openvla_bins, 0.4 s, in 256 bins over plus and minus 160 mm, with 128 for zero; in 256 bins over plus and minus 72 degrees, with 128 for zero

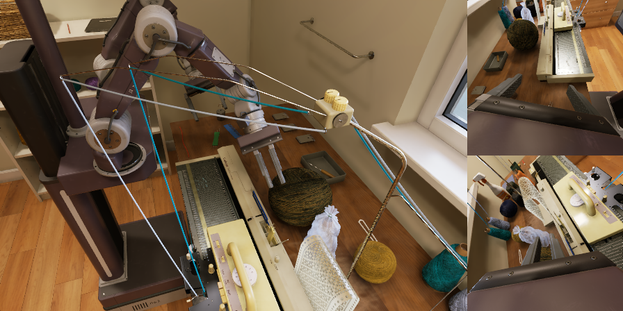R 112 68 778, 36 93 0, -92 36 15, 22. L -90 -170 1139, 37 92 -12, -92 38 8, 110. Camera 789, 0 -76 -65

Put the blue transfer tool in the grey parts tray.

102 137 195 134 98 128 51 128 128 128 128 128 128 255
